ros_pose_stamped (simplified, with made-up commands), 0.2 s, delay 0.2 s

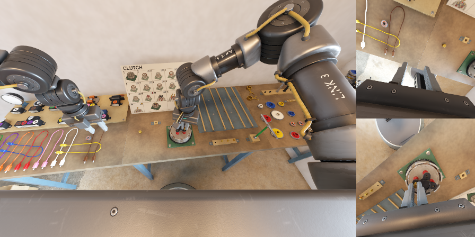R 439 -34 125, 0 0 -100, 26 96 0, 9. L 386 346 193, 0 0 -100, 22 -98 0, 43. Base. Head 0 54. Camera 123 1 639, 58 0 -81, 0 -100 0
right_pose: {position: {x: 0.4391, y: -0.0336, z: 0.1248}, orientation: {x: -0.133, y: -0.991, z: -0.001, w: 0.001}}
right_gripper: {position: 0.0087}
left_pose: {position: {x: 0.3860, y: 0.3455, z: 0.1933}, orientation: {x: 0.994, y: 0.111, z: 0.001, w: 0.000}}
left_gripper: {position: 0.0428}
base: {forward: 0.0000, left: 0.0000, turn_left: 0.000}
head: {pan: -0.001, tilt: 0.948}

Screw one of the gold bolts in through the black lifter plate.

right_pose: {position: {x: 0.4426, y: -0.0347, z: 0.1253}, orientation: {x: -0.133, y: -0.991, z: -0.001, w: 0.001}}
right_gripper: {position: 0.0000}
left_pose: {position: {x: 0.3857, y: 0.3452, z: 0.1935}, orientation: {x: 0.994, y: 0.111, z: 0.001, w: 0.000}}
